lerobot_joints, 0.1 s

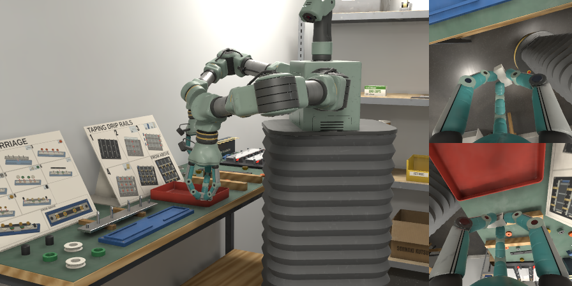R joints 110 50 -126 117 -106 82 -68, 407 -270 118, -11 -2 -99, 27 -96 -1, 16, tips 0 -16 146, 14 8 145, -14 8 145. L joints 97 62 -108 126 -120 84 -64, 406 270 118, 7 -11 -99, -24 -97 9, 16, tips 0 19 147, 11 -8 145, -12 -9 145. Torso joints 433. Base. Camera 416 1798 505, -3 -99 -16, -100 3 0
{"right_j1.pos": 110.3, "right_j2.pos": 49.7, "right_j3.pos": -126.4, "right_j4.pos": 117.3, "right_j5.pos": -105.7, "right_j6.pos": 82.3, "right_j7.pos": -68.4, "right_grip.pos": 11, "right_thumb_x.pos": 0.0, "right_thumb_y.pos": -16.3, "right_thumb_z.pos": 145.5, "right_index_x.pos": 13.9, "right_index_y.pos": 7.6, "right_index_z.pos": 145.4, "right_middle_x.pos": -14.0, "right_middle_y.pos": 7.6, "right_middle_z.pos": 145.3, "left_j1.pos": 97.0, "left_j2.pos": 62.3, "left_j3.pos": -107.8, "left_j4.pos": 125.8, "left_j5.pos": -119.7, "left_j6.pos": 84.3, "left_j7.pos": -64.5, "left_grip.pos": 11, "left_thumb_x.pos": 0.0, "left_thumb_y.pos": 19.1, "left_thumb_z.pos": 146.8, "left_index_x.pos": 10.6, "left_index_y.pos": -8.1, "left_index_z.pos": 145.5, "left_middle_x.pos": -12.4, "left_middle_y.pos": -8.6, "left_middle_z.pos": 144.8, "t1.pos": 432.7, "forward.pos": 0.0, "left.pos": 0.0, "turn_left.pos": 0.0}

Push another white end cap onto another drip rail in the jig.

{"right_j1.pos": 110.4, "right_j2.pos": 49.8, "right_j3.pos": -126.5, "right_j4.pos": 117.5, "right_j5.pos": -105.8, "right_j6.pos": 82.3, "right_j7.pos": -68.4, "right_grip.pos": 1, "right_thumb_x.pos": 0.0, "right_thumb_y.pos": -11.4, "right_thumb_z.pos": 143.7, "right_index_x.pos": 10.7, "right_index_y.pos": 5.3, "right_index_z.pos": 144.0, "right_middle_x.pos": -8.9, "right_middle_y.pos": 3.0, "right_middle_z.pos": 142.4, "left_j1.pos": 97.1, "left_j2.pos": 62.1, "left_j3.pos": -107.8, "left_j4.pos": 125.9, "left_j5.pos": -119.7, "left_j6.pos": 84.4, "left_j7.pos": -64.3, "left_grip.pos": 0, "left_thumb_x.pos": 0.0, "left_thumb_y.pos": 10.7, "left_thumb_z.pos": 143.5, "left_index_x.pos": 10.3, "left_index_y.pos": -2.2, "left_index_z.pos": 143.8, "left_middle_x.pos": -13.3, "left_middle_y.pos": -3.7, "left_middle_z.pos": 144.0, "t1.pos": 432.7, "forward.pos": 0.0, "left.pos": 0.1, "turn_left.pos": 0.0}
